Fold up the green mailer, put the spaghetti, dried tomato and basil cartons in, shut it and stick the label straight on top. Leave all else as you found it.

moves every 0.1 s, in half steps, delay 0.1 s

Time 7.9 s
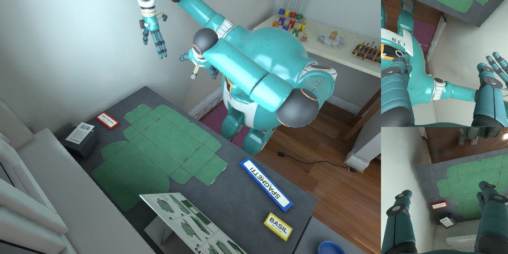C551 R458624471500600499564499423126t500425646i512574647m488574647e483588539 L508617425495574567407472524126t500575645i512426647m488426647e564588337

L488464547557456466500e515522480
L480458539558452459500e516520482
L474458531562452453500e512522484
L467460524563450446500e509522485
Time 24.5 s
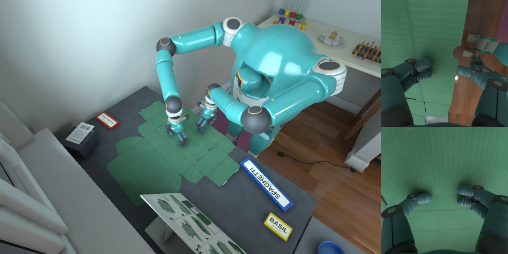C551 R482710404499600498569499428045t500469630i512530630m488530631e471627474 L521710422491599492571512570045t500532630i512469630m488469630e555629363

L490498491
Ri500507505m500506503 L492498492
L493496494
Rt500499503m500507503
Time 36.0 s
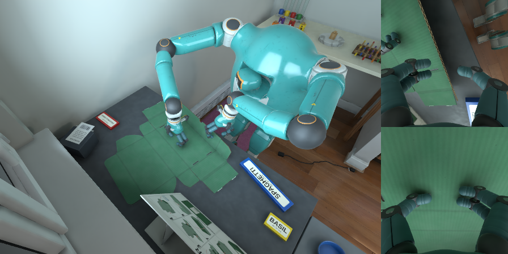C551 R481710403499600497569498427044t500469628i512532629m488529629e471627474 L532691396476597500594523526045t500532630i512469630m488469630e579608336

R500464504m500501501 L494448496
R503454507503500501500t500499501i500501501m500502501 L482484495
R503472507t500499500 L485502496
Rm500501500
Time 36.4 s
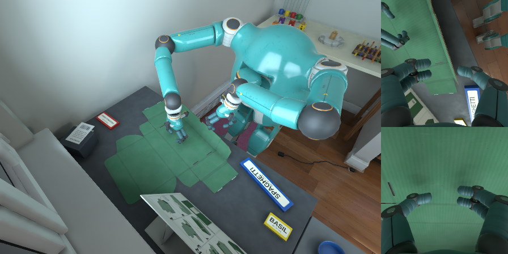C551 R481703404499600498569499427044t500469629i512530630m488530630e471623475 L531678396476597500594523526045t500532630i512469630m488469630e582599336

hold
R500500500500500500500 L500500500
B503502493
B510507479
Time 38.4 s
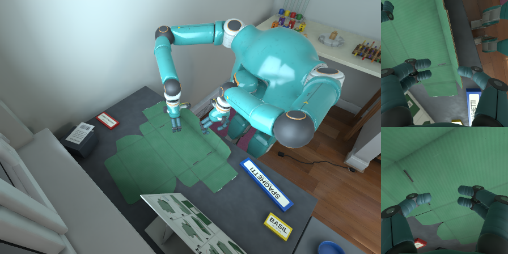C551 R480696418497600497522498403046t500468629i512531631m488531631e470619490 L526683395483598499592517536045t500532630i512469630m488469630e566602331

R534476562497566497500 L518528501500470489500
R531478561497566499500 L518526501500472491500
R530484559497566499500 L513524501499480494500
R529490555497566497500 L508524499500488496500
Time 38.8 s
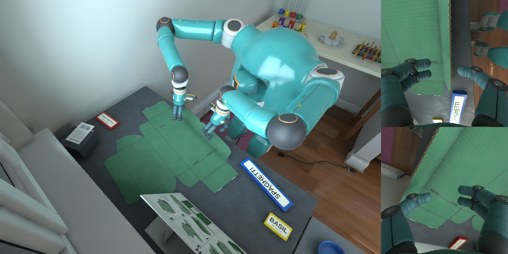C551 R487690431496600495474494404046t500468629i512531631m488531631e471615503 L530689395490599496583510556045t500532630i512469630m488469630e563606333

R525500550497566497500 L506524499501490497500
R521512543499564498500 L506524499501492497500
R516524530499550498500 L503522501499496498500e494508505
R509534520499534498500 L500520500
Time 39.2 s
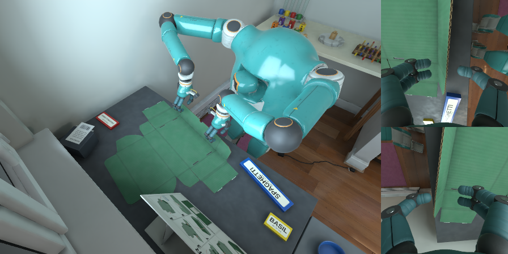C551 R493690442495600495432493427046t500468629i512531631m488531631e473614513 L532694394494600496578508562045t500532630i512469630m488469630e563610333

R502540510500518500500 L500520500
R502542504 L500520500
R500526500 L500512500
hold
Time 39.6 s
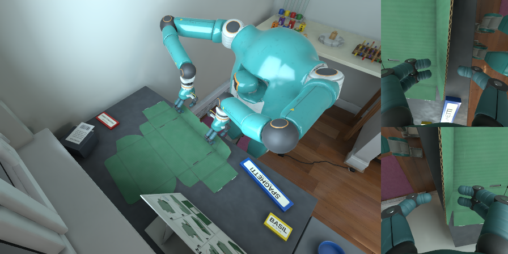C551 R494698444494600496421493439046t500468629i512531631m488531631e473619514 L532698394494600495578508563045t500532630i512469630m488469630e561612334

hold
R500502500
hold
hold
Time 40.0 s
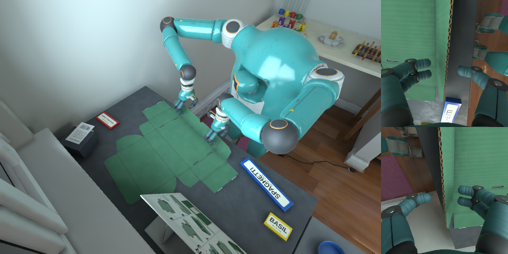C551 R494699444494600496421493439046t500468629i512531631m488531631e473620514 L532699394494600495578508563045t500532630i512469630m488469630e561612334

hold
L503500501
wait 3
R499498498t500507500i500495500m500495500 L497500499t500494500i500505500m500505500
Re499492498
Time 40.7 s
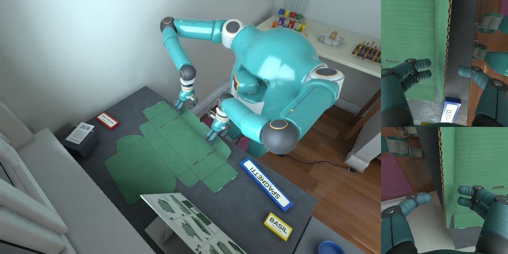C551 R494699444494600496421493439046t500468629i512531631m488531631e473620514 L532699394494600495578508563045t500532630i512469630m488469630e561612334

R497500497i500495500m500495500 L497500499t500494500
Rt500503500i500495500m500495500 L497500499i500505500m500505500
R497500499t500502500i500495500m500495500 L497500497i500505500m500505500
Ri500495500m500495500 L497498497t500498499i500505500m500505500
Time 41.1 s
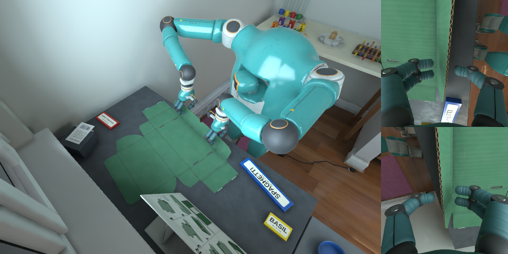C551 R494699444494600496421493439034t500475629i512526631m488526630e473619513 L532699394494600495578508563034t500526630i512474630m488474630e562612334

R497498497t500502500i500495500m500495500 L497498497t500498499i500505500m500505500
Rt500503500i500495500m500495500 L497500497500498500500t500497500i500505500m500505500
R497500497t500503500i500495500m500495500 L497500497t500497500i500505500m500505500
Rt500504500i500495500m500495500 L497500497t500497500i500505500m500505500
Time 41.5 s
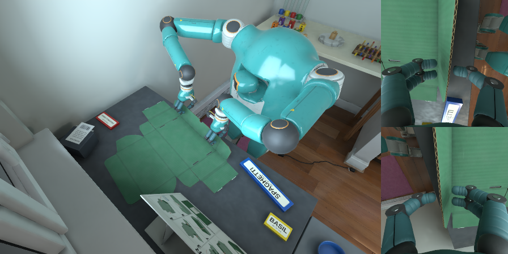C551 R493698443494600496421493439026t500477630i512520631m488520630e473619513 L531699394494600495577508563026t500523629i512480630m488480630e562612334

R499498498t500504500i500495500m500495500 L497498497t500496500i500505500m500505500
R499498498t500504500i500495500m500495500 Lt500496500i500505500m500505500
R497498497t500504500i500495500m500495500 L497500499t500496500i500505500m500505500
Rt500504500i500495500m500495500 L497500497t500496500i500505500m500505500
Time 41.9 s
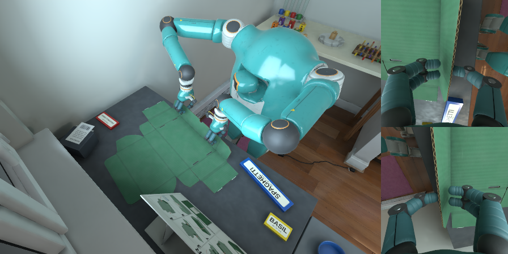C551 R493698443494600496421493439016t500481630i512514631m488514630e473619513 L530698393494600495577508563016t500519629i512486630m488486630e562612334

R498500496500502500500t500504500i500495500m500495500 L495500494500502500500t500496500i500505500m500505500
R500500496500504500500t500504500i500495500m500495500 L491500489500504500500t500496500i500505500m500505500
R499500492500506500500t500505500i500495500m500495500 L488500483500508500500t500501500i500505500m500505500
R500500489500508500500t500505500i500496500m500496500 L487500480500508500500t500500499i500499500m500499500
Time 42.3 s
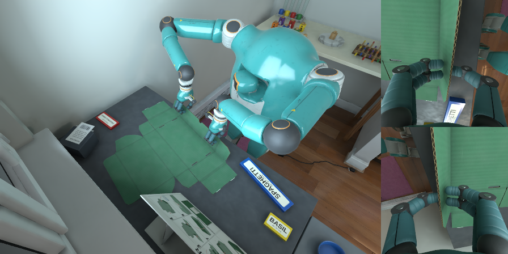C551 R492698442494600496420493440006t500486630i512508631m488508631e473619512 L529698392494600495578508562006t500515630i512492630m488492630e563612333

R500500491500508500500t500500499i500499499m500499500 L487500482500506500500t500498498i500500499m500500499
R499502494500506500500t500503497i500497498m500498498 L490500487500506500500t500494497i500502498m500502498
Rt500506495i500494496m500495496 L493500494t500491496i500506497m500506497
Rt500509494i500493496m500494496 Lt500492496i500505497m500505497
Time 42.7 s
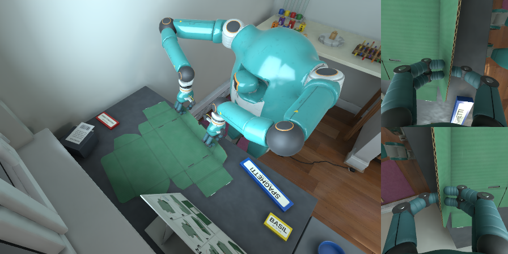C551 R492698440494600496417493444002t500487630i512506631m488506631e472619510 L527698388494600496581508558003t500514628i512493630m488493630e564611332

Ri500493496 L500500500t500492496i500506497m500506497
Rt500509495m500493497
Ri500492496 Lm500507497
Rt500506497i500495498m500495498 Lt500495498i500504498m500505498
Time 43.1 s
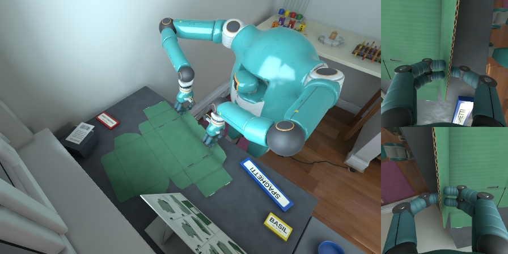C551 R492698440493600496417492445001t500488629i512506630m488506630e472619510 L526698388493600495581508557001t500512628i512494629m488494630e564611331

Rt500502499i500498499m500499499 L500500500t500499499i500501499m500501499
R500500500t500499500i500501500m500501500 Lt500501500i500499500m500499500
Rt500497500i500502500m500502500 Lt500502500i500498500m500498500
Rt500496500i500504500m500504500 Lt500504500i500496500m500496500
Rt500495500i500506500m500506500 Lt500505500i500494500m500494500
R500500500t500488501i500515500m500515500 Lt500513502i500485501m500485501
Rt500482502i500517500m500517500 Lt500518501i500482501m500481501
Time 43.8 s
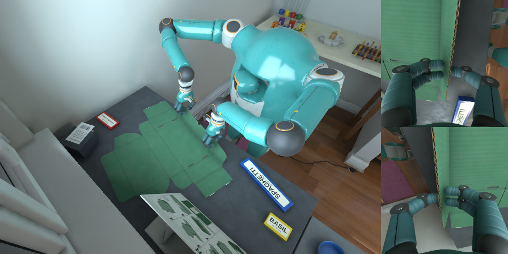C551 R492698440494600496417493444008t500484629i512510630m488509630e472619510 L526698388493600496581508558008t500515628i512490629m488490629e564611331

Rt500486501i500516500m500516501 Lt500514502i500484501m500484501
Ri500512500m500512500 Li500489500m500489500
Rm500507500 Li500494500
hold
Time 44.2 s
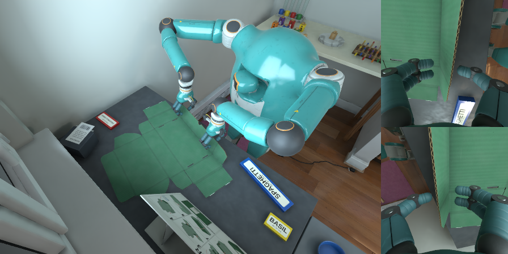C551 R492698440494600496417493444042t500469631i512528631m488527631e472619510 L526698388493600496581508558042t500532630i512472630m488472631e564611331

Ri500501500
Rt500500499 Lt500500499i500499500
R500496500 L500496500
R500480500 L500482500
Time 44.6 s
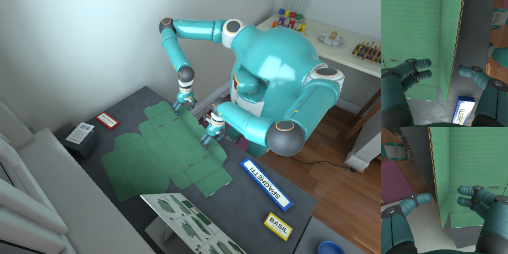C551 R492698440494600496417493444046t500468630i512531631m488531630e472619510 L526698388493600496581508558046t500532630i512470630m488469630e564611331

R500466500 L500466500
R500460500 L500460500
R500466500 L502464499
R500480500 L500478500
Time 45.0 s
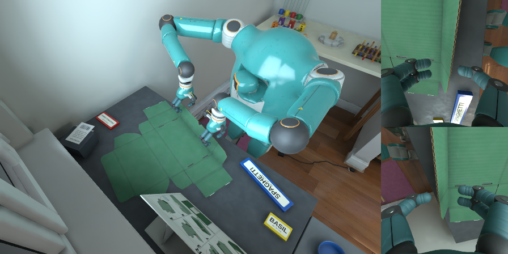C551 R492691440494600496417492444046t500468630i512531631m488531630e472616511 L526691388493600496581508557046t500532630i512469630m488469630e565607331

hold
hold
hold
R494498481500474500500 L506504493500508500500
R485496461502450499500 L511506486499514503500
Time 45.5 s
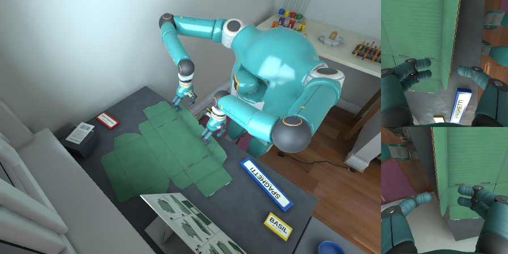C551 R492690440494600496417493444046t500468630i512531631m488531630e472615511 L526689388493600496581508558046t500532630i512469630m488469630e566606331

R480502445504440500500 L513506481499516503500e516492486
R480510441504438500500e488504444 L514506483497518503500
R479516437503438501500 L512506484497518503500
R477518434501438502500 L512504484497518503500
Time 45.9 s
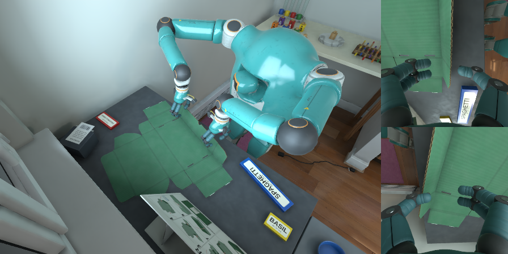C551 R488690430496600497446495416046t500468630i512531631m488531630e470616502 L529691385491600495587510548046t500532630i512469630m488469630e569605328

R480526435503438501500 L514508483499516503500
R479528433503438501500 L514508483499516503500
R478528435503438501500 L516508482499516503500
R480528441503438501500 L516510482499516503500
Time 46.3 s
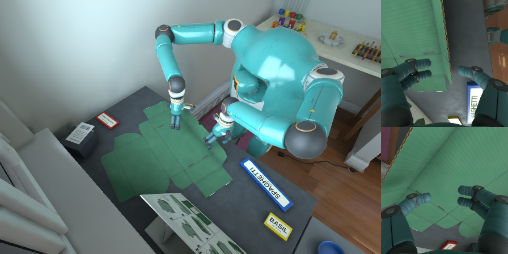C551 R483695416497600497489497401046t500468630i512531631m488531630e470620488 L532692381488599495592513536046t500532630i512469630m488469630e573605325

R483528446503438501500 L512508484497516503500
R487526451503438501500 L510508487497516503500
R490524463503444501500e508508459 L508508488497516503500
R493524475500452500500e507506471 L508508488499516503500
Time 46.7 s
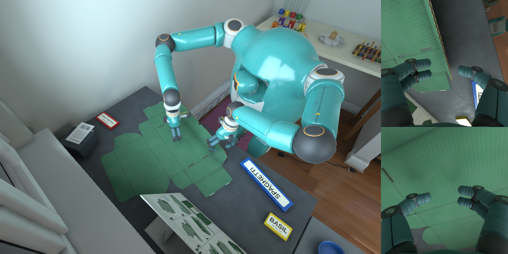C551 R480701404498600498534499406046t500468630i512531631m488531630e471624476 L534694378485599495596516524046t500532630i512469630m488469630e578605322

R496530486500470500500 L509508490499516503500
R498536496 L507508490496516502500
R498524501 L504506494
R500508500
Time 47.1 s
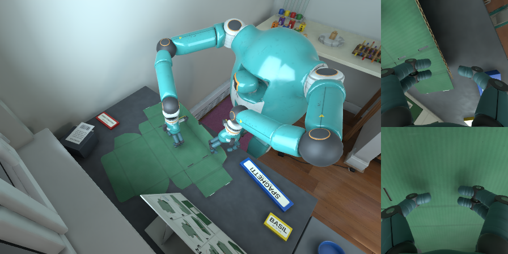C551 R479708401499600499555500416046t500468630i512531631m488531630e472627472 L536696375483598495598518512046t500532630i512469630m488469630e581606321

hold
hold
hold
R500506500
R500510500
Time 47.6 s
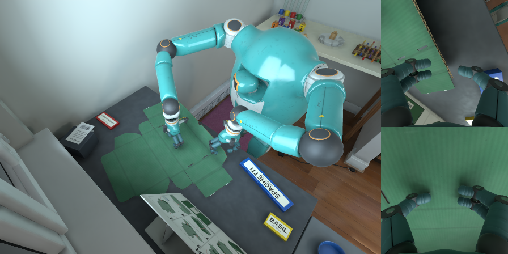C551 R479709401498600499555500416046t500468630i512531631m488531630e473627471 L536696375483598495598518511046t500532630i512469630m488469630e581606321

R500514500
R500514500
R498518501
R498524501
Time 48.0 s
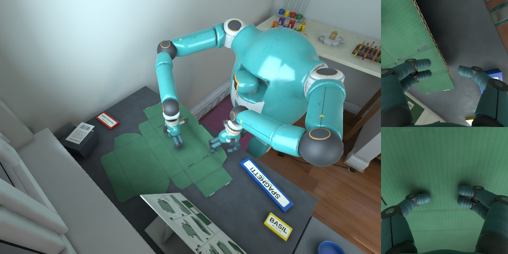C551 R479710400498600498555499416046t500467629i512530630m488530630e473628471 L536696375483598495598518511046t500532630i512469630m488469630e581606321

R499528503t500501501i500501502m500501501
R497530503t500502502i500502503m500501502
R497530503m500502503
Rt500503503i500502504
Ri500503504
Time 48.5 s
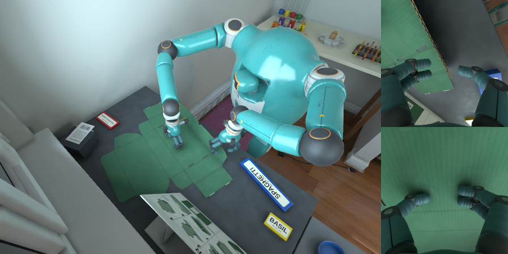C551 R479710400498600498555499416047t500466628i512530628m488530629e473629471 L537696375483598495598518511046t500532630i512469630m488469630e581606321

Rt500503504i500503505m500502504
Rt500503504m500503504 L495502498
R497534503t500504504i500503505 L490520493
Rm500503504 L484538488
Ri500504505 L481546487
R498534501t500504504 L481544487500504500500
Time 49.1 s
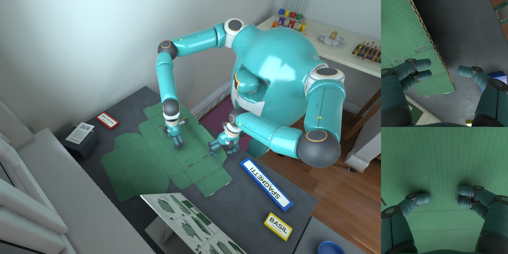C551 R479710400498600498555499416046t500467629i512530629m488531630e473629471 L535700374483598495598518511046t500532630i512469630m488469630e580609321

Ri500504505m500503504 L482526488498516501500
Ri500504505 L481504491496528500500
R498534501i500504505 L480492494495534498500e488476508
L480490494495534498500e488474508
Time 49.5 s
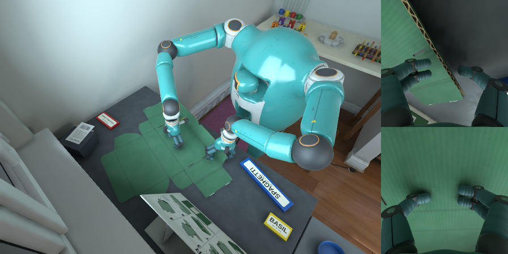C551 R479710400498600498555499417045t500468629i512530630m488531630e473629471 L532706372482598495598518500046t500532630i512469630m488469630e578612322

R498534501 L482492495496534500500e492480506
Ri500505505m500504503 L483492497496536500500
Rt500502503 L481492497497536499500
L482492499497536499500
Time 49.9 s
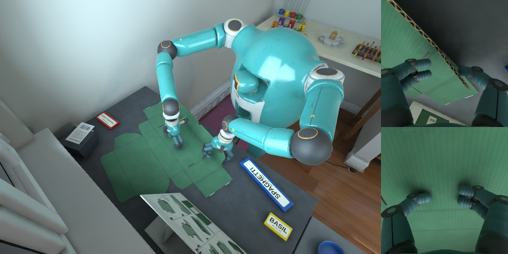C551 R479710400498600498555499417045t500469630i512531630m488531631e473629471 L529704372482598496595516474046t500533630i512469630m488469630e576608323

L482492499498536501500t500499499
L480492500500534500500
L479492503500534500500
L476492506502536499500
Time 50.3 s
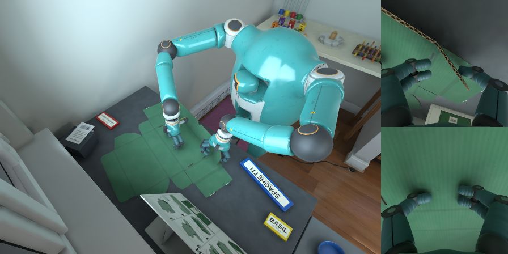C551 R479710400498600498555499417045t500469630i512531630m488531631e473629471 L526702372482598500585516450046t500533630i512469630m488469630e575606324

Rt500501503i500506505 L473492508504536498500t500498500
L469492509505534498500
L464492518506532495500
Rm500505502 L459492525509526491500e470498522
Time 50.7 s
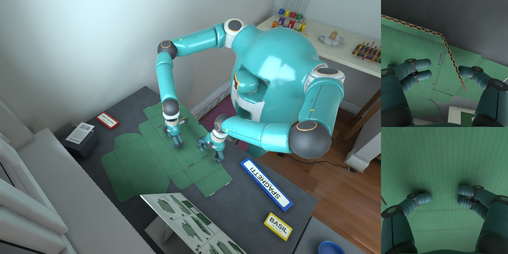C551 R479710400498600498555499417045t500469630i512531630m488531631e473629471 L521700375483598506569517430046t500532630i512469630m488469630e574604325

L456496535511516486500e458506529
L458500543511506484500
Rt500500502 L466508552506496480500
Ri500507504 L475510557503490477500
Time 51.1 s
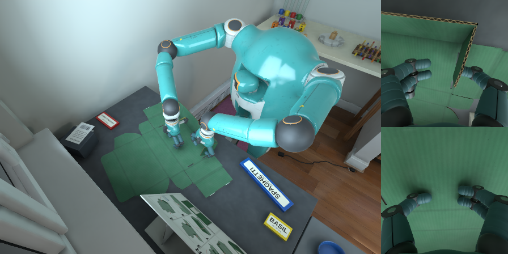C551 R479710400499600498555499417045t500469630i512531630m488531631e473629471 L513699382493599515561517423045t500532630i512469630m488469630e565606331

L488518558500486480500
L499522553498486486500
L503514531499490492500
Ri500507505 L499504507t500500499
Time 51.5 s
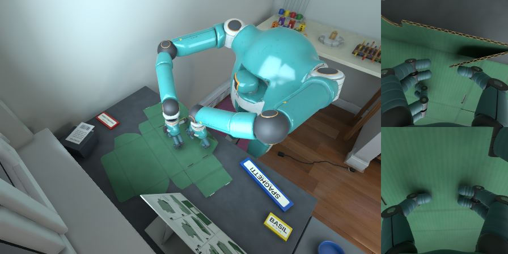C551 R479710400499600498555499417045t500469629i512531630m488531630e473629471 L510702395505599516570508429045t500532630i512469630m488469630e555610341

Rt500499503 L494494476502506504500
L492488458502512510500e525486473
L496486447502514514500e536480462
L502488446501512517500e544480456
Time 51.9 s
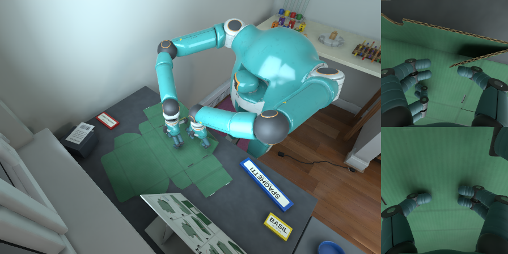C551 R479710400499600498555499417045t500469629i512531630m488531630e473629472 L510701392504599516568509427045t500531629i512469630m488469630e557610339

L513494446499510518500t500501501e549482457
L521496449497508517500e548478461
Rt500498503i500508505 L530502454492500517500
R498536501 L531508462490494513500
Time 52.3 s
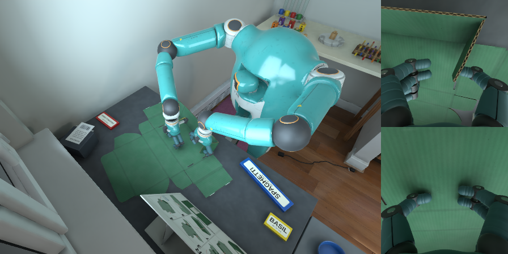C551 R479710400499600498555499417045t500469629i512531630m488531630e473629472 L513698381492598515560517422045t500532629i512469630m488469630e566605330

L519504478
L505502491
L497502497500500500500
Rm500505503
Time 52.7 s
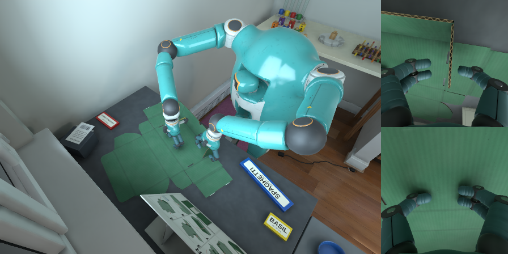C551 R479710400499600498555499417045t500468629i512531630m488531630e473629472 L518699377485598511561518423046t500532630i512469630m488469630e572603327

hold
Ri500509506m500506503
L497502497
L496504495
Rt500498504 L493504494
hold
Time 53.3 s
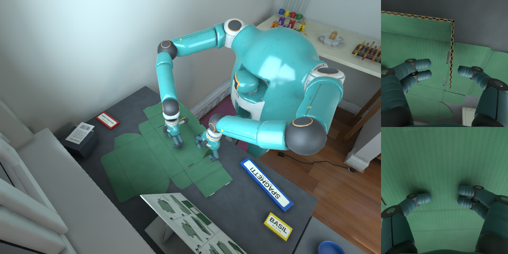C551 R479710400499600498555499417045t500468629i512531630m488531630e473629472 L518699377485598511561518423046t500532630i512469630m488469630e572603327

Rt500497504i500510506
hold
hold
L475510463501504497500
L450516428503506497500
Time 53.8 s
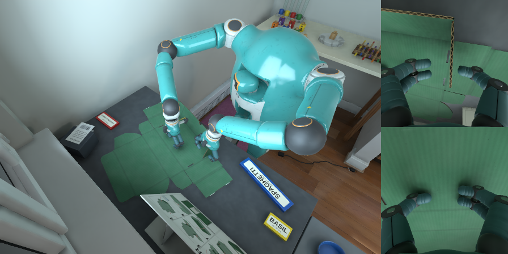C551 R479710400499600498555499417045t500468629i512531630m488531630e473629472 L517699376485598511560517422046t500532630i512469630m488469630e572603327

L443518411503506497500
L445518411503506497500
Ri500511506 L446518412e494532501
L445520415502504499500e486534508
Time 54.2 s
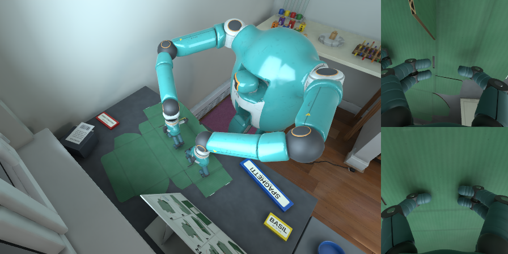C551 R479710400499600498555499417045t500468629i512531630m488531630e473629472 L506703357488598513558518420046t500532630i512469630m488469630e573609325

L447522425e482536513
Rt500496504m500507503 L455522439500502500500e480534513
L473516464
hold
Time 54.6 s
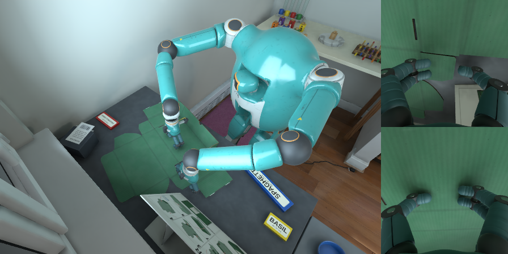C551 R479710400499600498555499417045t500468629i512531630m488531630e473629471 L496706343489598514556518419046t500532630i512469630m488469630e569617327

Ri500512506 L494502496500500500500
L497502497
hold
L497504499
L496510500497500497500
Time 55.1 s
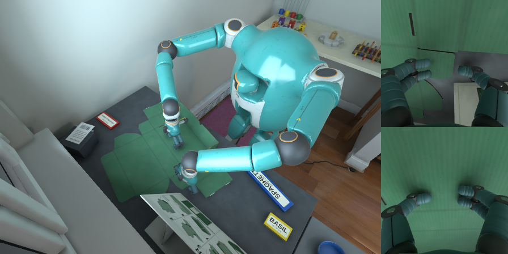C551 R479710400499600498555499417045t500468629i512531630m488531630e473629472 L496706342489598514556518419046t500532630i512469630m488469630e569618328

Ri500512507 L494516501494500496500
L492518501493500494500
Rt500495504i500513507 L494518501493500494500
L492512506
